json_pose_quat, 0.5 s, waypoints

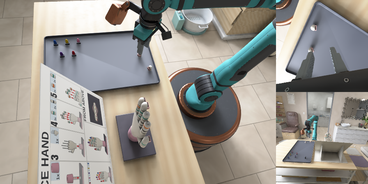R 505 -75 135, 0 1 -100, 77 64 1, 37. Camera 723 382 692, -23 -42 -88, -96 26 12
{"arm": {"position": [0.505, -0.075, 0.135], "rotation": [0.002, -0.423, -0.906, -0.005], "gripper": 0.037}}

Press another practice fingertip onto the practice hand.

{"arm": {"position": [0.486, -0.134, 0.070], "rotation": [-0.001, -0.370, -0.929, 0.000]}}
